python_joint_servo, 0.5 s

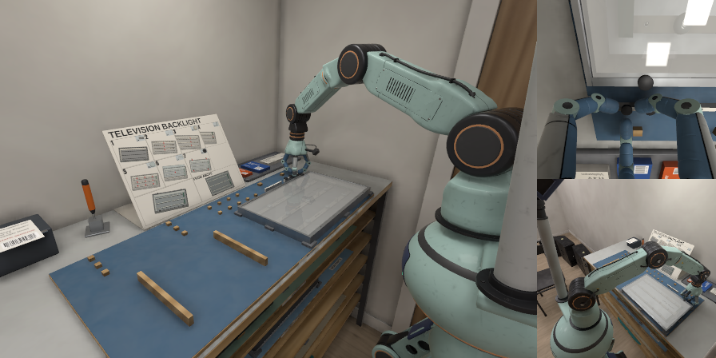R joints 23 57 63 3 53 -84, 580 -253 24, 0 -1 -100, 50 86 0, 25, tips 0 -20 133, 18 11 133, -18 10 132. Torso joints 287. Base. Camera -8 674 440, 57 -73 -37, -78 -62 1
arm.servo_j([0.397, 0.987, 1.104, 0.054, 0.932, -1.468])
arm.gripper.move(0.025)
arm.move_thumb(0.000, -0.020, 0.133)
arm.move_index(0.018, 0.011, 0.133)
arm.move_middle(-0.018, 0.010, 0.132)
torso.move(0.287)
base.move(0.000, 0.000, 0.000)

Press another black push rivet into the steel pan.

arm.servo_j([0.397, 0.986, 1.107, 0.054, 0.930, -1.468])
arm.gripper.move(0.014)
arm.move_thumb(0.000, -0.014, 0.133)
arm.move_index(0.013, 0.008, 0.132)
arm.move_middle(-0.014, 0.008, 0.132)
